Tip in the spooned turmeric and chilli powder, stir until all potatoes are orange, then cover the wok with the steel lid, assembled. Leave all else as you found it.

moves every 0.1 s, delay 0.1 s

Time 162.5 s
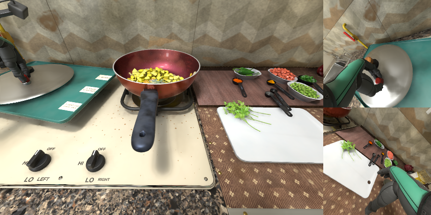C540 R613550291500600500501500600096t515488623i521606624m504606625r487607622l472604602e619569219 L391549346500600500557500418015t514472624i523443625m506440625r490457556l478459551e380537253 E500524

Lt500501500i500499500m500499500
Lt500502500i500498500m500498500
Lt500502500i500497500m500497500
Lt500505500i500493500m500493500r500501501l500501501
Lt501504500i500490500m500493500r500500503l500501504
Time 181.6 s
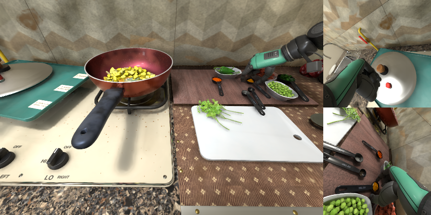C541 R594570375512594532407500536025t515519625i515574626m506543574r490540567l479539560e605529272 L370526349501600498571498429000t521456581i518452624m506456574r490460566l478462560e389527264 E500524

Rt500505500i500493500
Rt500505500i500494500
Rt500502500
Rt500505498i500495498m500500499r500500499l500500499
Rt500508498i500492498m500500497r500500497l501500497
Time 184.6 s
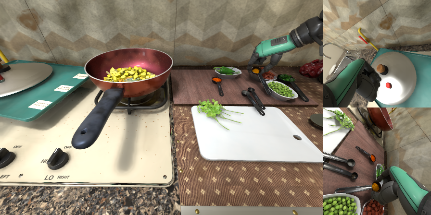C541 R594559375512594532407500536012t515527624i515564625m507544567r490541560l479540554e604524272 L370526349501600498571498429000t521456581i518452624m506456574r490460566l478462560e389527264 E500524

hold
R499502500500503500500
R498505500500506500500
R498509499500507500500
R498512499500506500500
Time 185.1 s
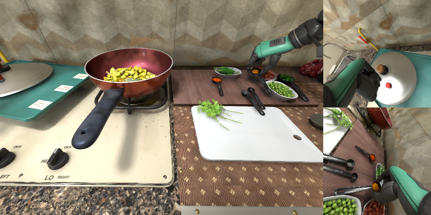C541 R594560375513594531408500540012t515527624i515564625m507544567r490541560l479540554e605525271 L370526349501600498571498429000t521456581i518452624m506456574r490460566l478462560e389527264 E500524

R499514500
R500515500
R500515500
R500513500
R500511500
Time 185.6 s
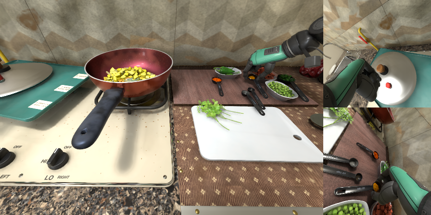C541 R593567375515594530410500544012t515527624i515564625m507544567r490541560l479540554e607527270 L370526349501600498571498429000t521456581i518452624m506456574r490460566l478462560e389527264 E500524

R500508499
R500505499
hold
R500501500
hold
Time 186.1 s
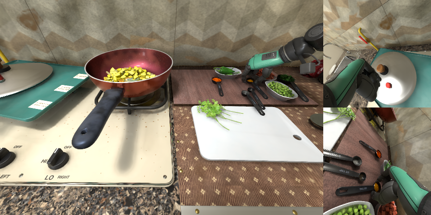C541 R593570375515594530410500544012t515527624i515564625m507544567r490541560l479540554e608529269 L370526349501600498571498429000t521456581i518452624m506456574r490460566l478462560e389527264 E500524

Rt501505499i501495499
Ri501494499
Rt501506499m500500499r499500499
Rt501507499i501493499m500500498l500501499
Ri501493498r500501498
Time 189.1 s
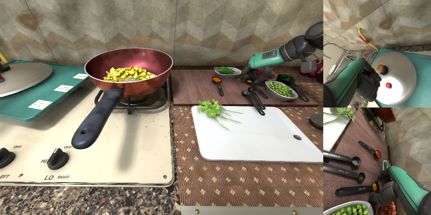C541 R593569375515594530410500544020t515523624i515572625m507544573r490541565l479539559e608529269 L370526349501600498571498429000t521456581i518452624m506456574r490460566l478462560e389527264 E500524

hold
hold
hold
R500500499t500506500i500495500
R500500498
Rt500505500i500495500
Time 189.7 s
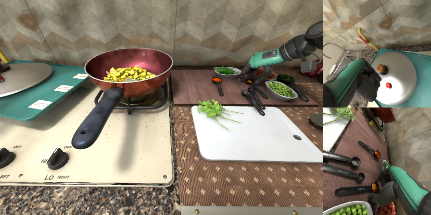C541 R593569375515594530410500544021t515522625i515572625m507544574r490541566l478539560e608529269 L370526349501600498571498429000t521456581i518452624m506456574r490460566l478462560e389527264 E500524

Rt500502500
Rt500504499i501495499m500500499l501500499
Rt500505499i501495499m500500497r500500497l501500497
Rt500505499i500495499
Ri500495499m500500497r500500497l500500498
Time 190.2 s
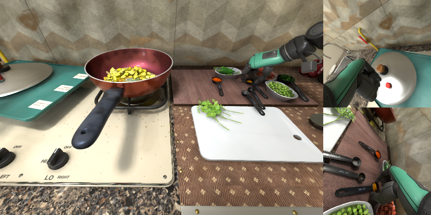C541 R593569374515594530410500544015t515526624i515569625m507544572r490541564l479539558e608529269 L370526349501600498571498429000t521456581i518452624m506456574r490460566l478462560e389527264 E500524

Rm500500497r500501498l500501498
Rm500500497r500501498
hold
Rt501505499l500500499
Rr500500499
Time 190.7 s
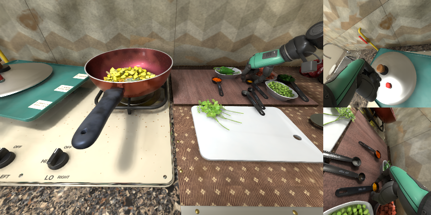C541 R593569374515594530410500544015t515526624i515569625m507544569r490541561l479540555e608529269 L370526349501600498571498429000t521456581i518452624m506456574r490460566l478462560e389527264 E500524

Rt501506499i501494499m500500499
hold
Rt500506499
Rr500500499
R500498500m500500499l501501499
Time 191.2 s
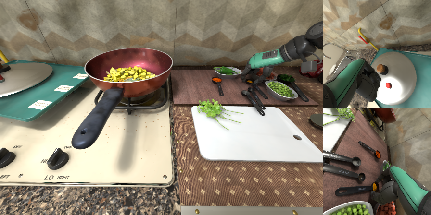C541 R593569374515594530410500544015t515526624i515568625m507544568r490541560l478540555e608529269 L370526349501600498571498429000t521456581i518452624m506456574r490460566l478462560e389527264 E500524

R500493499e500493499
R499486499
R499480499r500501499
R498479500i501493499m500501499
R498481500
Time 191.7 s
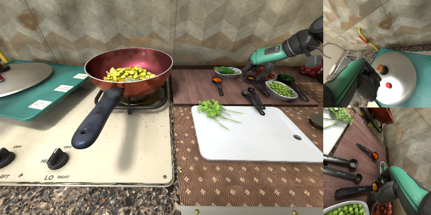C541 R593564374515594530410500544015t515526624i515568625m507544567r490542559l479541554e608526269 L370526349501600498571498429000t521456581i518452624m506456574r490460566l478462560e389527264 E500524

R498484500t501507498l500500499
R499490500
Rr499500499
Rt500507499m500500499
Ri501492498
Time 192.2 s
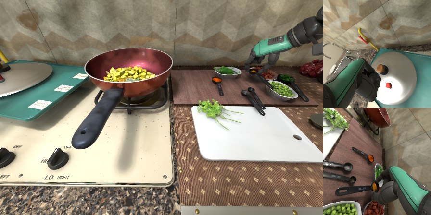C541 R592558374515594530410500544015t516526624i515568626m507545566r490542558l479541553e606524270 L370526349501600498571498429000t521456581i518452624m506456574r490460566l478462560e389527264 E500524

hold
R500499499
hold
hold
hold
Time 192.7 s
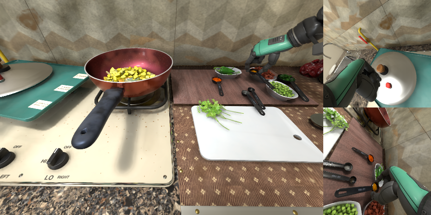C541 R592558374515594530410500544015t515526624i515568625m507545565r490542558l478541553e607524270 L370526349501600498571498429000t521456581i518452624m506456574r490460566l478462560e389527264 E500524

R500492500500501500500
R501483500501502499500
R501473499501503499500
R499467498500503500500
R492464498500504500500
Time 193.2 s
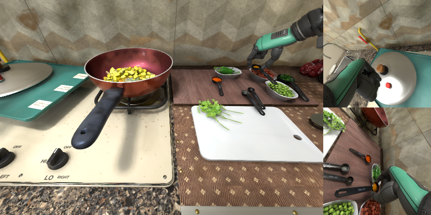C541 R592552374517594531412500547015t515526624i515568625m507545565r490542558l478541553e606521269 L370526349501600498571498429000t521456581i518452624m506456574r490460566l478462560e389527263 E500524

R482466497500506500500e497482497
R470472494500508500500
R461477492499509500500
R455484491499509500500
R451488492500509501500
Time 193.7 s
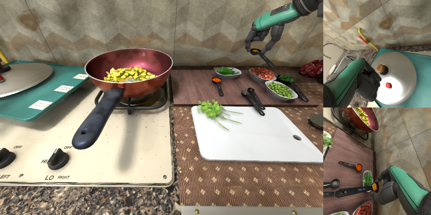C541 R579536372520594528418500558015t515526624i515567625m507545565r490542558l478541553e605513268 L370526349501600498571498429000t521456581i518452624m506456574r490460566l478462560e389527264 E500524

R451490491500509501500e494487500
R450489491499509501500t501508498i500494498e489484502
R450489491499509501500e485483505
R450489491500509501500e483483506
R451490491500509500500
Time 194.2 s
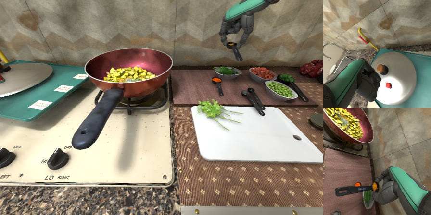C541 R556531368523594524428500569015t515527624i515568625m507545565r490542558l478541553e600507269 L370526349501600498571498429000t521456581i518452624m506456574r490460566l478462560e389527264 E500524

R451489491500509500500
R451490491499510501500
R451489491499510501500e469482508
R451490492499509502500e467483507
R452490492499509503500e466485507
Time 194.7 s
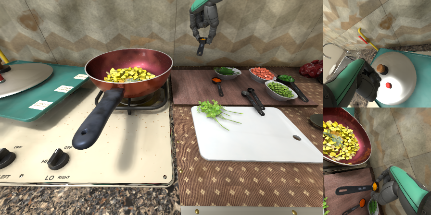C541 R531526363526595519440500580015t515527624i515568625m507545565r490542558l478541553e588498274 L370527349501600498571498429000t521456581i518452624m506456574r490460566l478462560e389527264 E500524

R454492493497509506500
R456492495496509509500
R458495497495509512500
R459495498494509514500
R461497499493509516500
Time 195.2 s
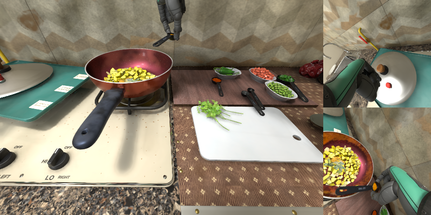C541 R506522360516598510454498589015t515527624i515568625m507545565r490542558l478541553e571494278 L370527349501600498571498429000t521456581i518452624m506456574r490460566l478462560e389527264 E500524

R462498499493509518500e478504507
R462498500493509520500e481504505
R464499499492508520500
R472499500492507522500
R481498500492505524500
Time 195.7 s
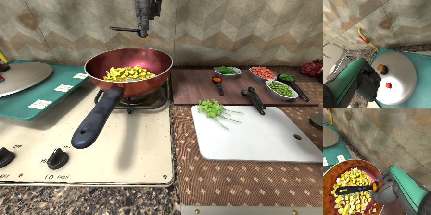C541 R485520359485599496470499595015t515527624i515568625m507545565r490542558l478541553e560497281 L370526349501600498571498429000t521456581i518452624m506456574r490460566l478462560e389527264 E500524

R493499501492502526500
R500499501493500527500
R504499501493500527500e532521504
R503500500493500527500
R502500500493500528500
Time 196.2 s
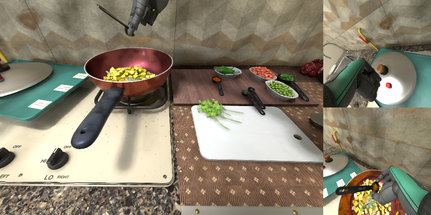C541 R479519359443581485474500597015t515527624i515568625m507545565r490542558l478541553e570506284 L370526349501600498571498429000t521456581i518452624m506456574r490460566l478462560e389527264 E500524

R502502500492500528500
R502501501492500527500
R502501501493499527500
R501501500493499528500
R501502500493500528500e509540500
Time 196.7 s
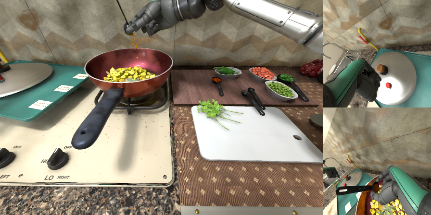C541 R478519359412542477474500597015t515527624i515568625m507545565r490542558l478541553e581523286 L370526349501600498571498429000t521456581i518452624m506456574r490460566l478462560e389527264 E500524

R499502500493500527500
R499502500493500525500
R499502500494499521500t499507499i501492499
R499501499496499517500
R499500499497500513500
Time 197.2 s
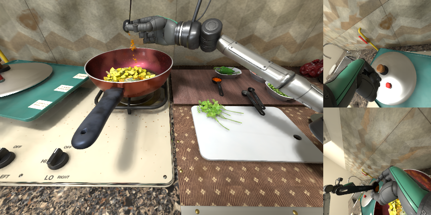C541 R478518359403497474474500597015t515527624i515568625m507545565r490542558l478541553e583544285 L370526349501600498571498429000t521456581i518452624m506456574r490460566l478462560e389527264 E500524

R499501499498500509500
R500500500499500505500
hold
hold
hold
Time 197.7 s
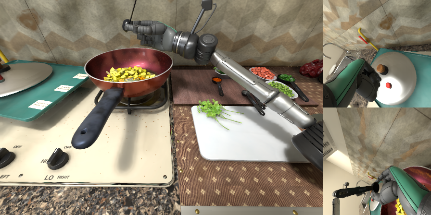C541 R478518359405483474474499597015t514526624i515568625m507545565r490542558l478541553e580552285 L370526349501600498571498429000t521456581i518452624m506456574r490460566l478462560e389527264 E500524

hold
Rt502507498
hold
hold
hold
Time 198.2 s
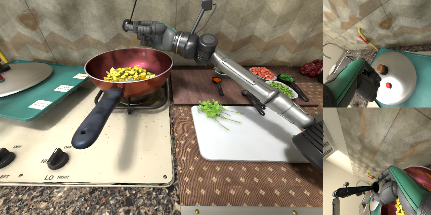C541 R478518359405483474474499597015t515526624i515568625m507545565r490542558l478541553e580552285 L370526349501600498571498429000t521456581i518452624m506456574r490460566l478462560e389527264 E500524

hold
hold
hold
hold
hold
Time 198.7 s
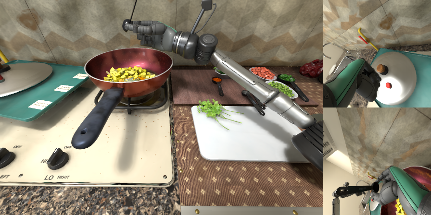C541 R478518359405483474474499597015t515526624i515568625m507545565r490542558l478541553e580552285 L370526349501600498571498429000t521456581i518452624m506456574r490460566l478462560e389527264 E500524

hold
hold
hold
hold
hold
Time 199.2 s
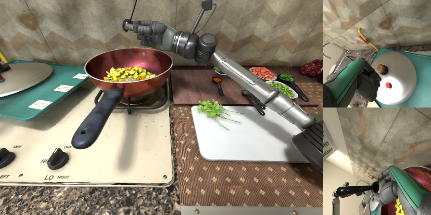C541 R478518359405483474474499597015t515526624i515568625m507545565r490542558l478541553e580552285 L370526349501600498571498429000t521456581i518452624m506456574r490460566l478462560e389527264 E500524

hold
hold
hold
hold
hold
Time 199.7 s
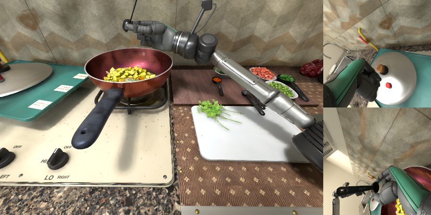C541 R478518359405483474474499597015t515526624i515568625m507545565r490542558l478541553e580552285 L370526349501600498571498429000t521456581i518452624m506456574r490460566l478462560e389527264 E500524

hold
hold
hold
hold
hold
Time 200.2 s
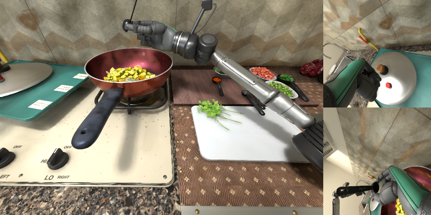C541 R478518359405483474474499597015t515526624i515568625m507545565r490542558l478541553e580552285 L370526349501600498571498429000t521456581i518452624m506456574r490460566l478462560e389527264 E500524

hold
hold
hold
hold
R500499499500500497500
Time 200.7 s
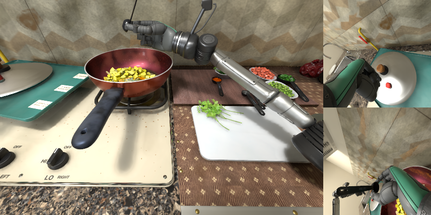C541 R478518359405483474474499597015t515526624i515568625m507545565r490542558l478541553e580552285 L370526349501600498571498429000t521456581i518452624m506456574r490460566l478462560e389527264 E500524

R500499499501500493500
R501498499503500489500
R501498499504500485500
R501497499505500479500
R500497499507500475500e505452501
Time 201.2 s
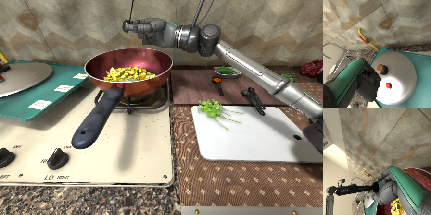C541 R478518359403498474474500597015t515526624i515568625m507545565r490542558l478541553e583544285 L370526349501600498571498429000t521456581i518452624m506456574r490460566l478462560e389527264 E500524

R500496499508500470500
R500496499509500466500
R499496498510500462500
R498497498511500460500
R498497498511500459500e464449494
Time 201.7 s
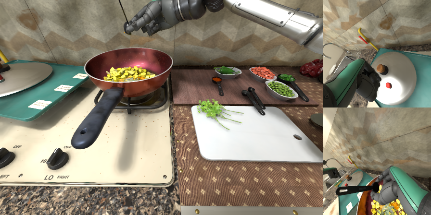C541 R479519359417551477473500596015t515526624i515568625m507545565r490542558l478541553e580519285 L370526349501600498571498429000t521456581i518452624m506456574r490460566l478462560e389527264 E500524

R497498498511500458500
R501499498512499460500
R508499498512497462500
R526501499512493466500
R543501499512490470500e509485491
